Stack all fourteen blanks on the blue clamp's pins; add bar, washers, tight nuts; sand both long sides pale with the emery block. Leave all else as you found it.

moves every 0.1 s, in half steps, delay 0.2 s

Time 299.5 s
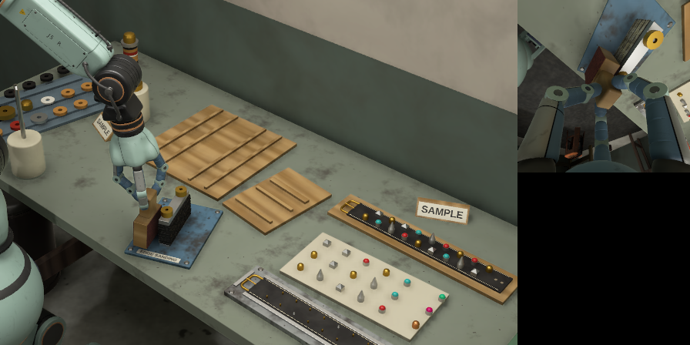C535 R452745583513599495594486470024t500488643i523508645m477507645e372636599

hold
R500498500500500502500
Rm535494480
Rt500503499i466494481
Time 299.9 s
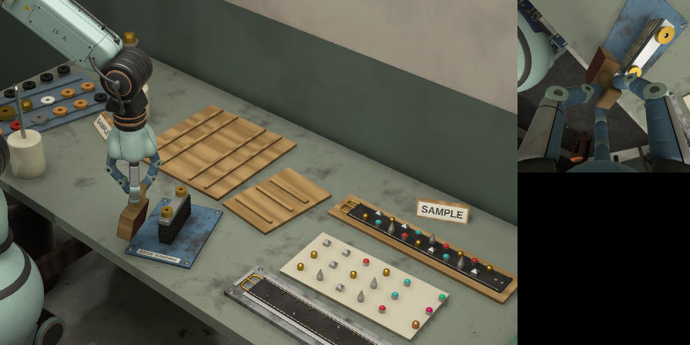C535 R448740581501600499595499469024t500488643i523508645m477507645e374636600

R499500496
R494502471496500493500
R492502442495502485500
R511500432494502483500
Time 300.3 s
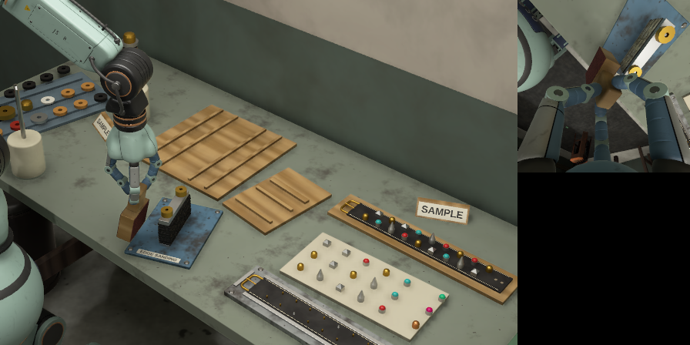C535 R448741580501600499595499469024t500488643i523508645m477507645e375636600

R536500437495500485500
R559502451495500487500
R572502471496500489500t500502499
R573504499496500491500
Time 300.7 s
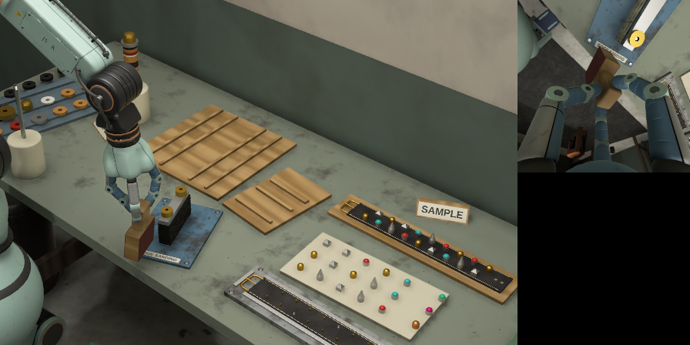C535 R453741566513599496594487469024t500488643i523508645m477507645e375637601

R567506527496500493500
R546510556
R525516572
R509526574500500502500
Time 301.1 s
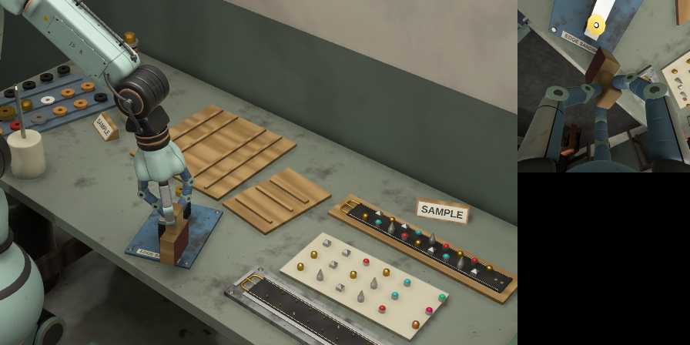C535 R468742568518598494593481469024t500488643i523508645m477507645e386637598

R498532562501500504500
R490524539503500505500
R483512518506500507500
R489504517503500505500
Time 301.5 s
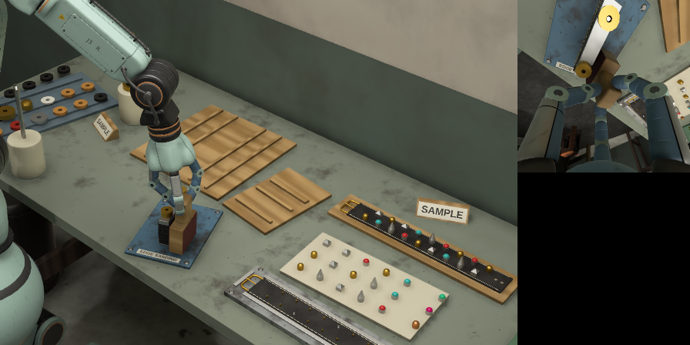C535 R469748582516598493594483469024t500488643i523508645m477507645e388638598

R504502528t500502499
R518500558500500502500
R527500582
R528500588m535494479
